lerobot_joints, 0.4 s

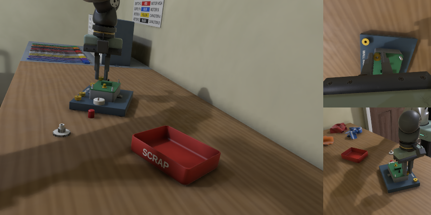R joints -43 61 -19 51 18 71 132, 611 402 70, 0 0 -100, 97 -24 0, 16. Torso joints 452. Camera 449 -385 256, 42 85 -32, 91 -40 14
{"j1.pos": -43.1, "j2.pos": 60.7, "j3.pos": -19.2, "j4.pos": 50.6, "j5.pos": 17.5, "j6.pos": 70.9, "j7.pos": 131.7, "grip.pos": 14, "t1.pos": 451.8}

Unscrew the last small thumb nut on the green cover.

{"j1.pos": -38.9, "j2.pos": 59.9, "j3.pos": -9.1, "j4.pos": 50.5, "j5.pos": 8.2, "j6.pos": 70.0, "j7.pos": 81.7, "grip.pos": 0, "t1.pos": 451.7}
